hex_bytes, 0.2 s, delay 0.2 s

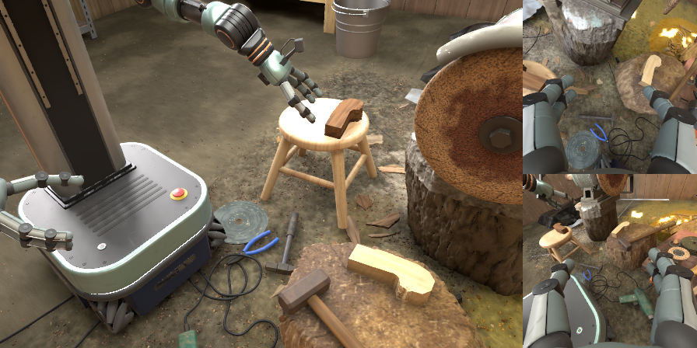R -338 419 435, 91 36 22, 18 14 -97, 107, tips 0 -61 149, 12 63 150, -12 63 150. L 92 435 758, 68 71 -20, -18 -10 -98, 98, tips 0 58 146, 12 -58 147, -12 -58 147. Camera 950, -3 64 77, 100 5 0

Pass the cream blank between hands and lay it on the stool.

78E68D7F89167E573C1428007DB7ED80080F7FA80080F7FA8C19D293379D82D89052B8007DD7ED8007FE7F68007FE7F6
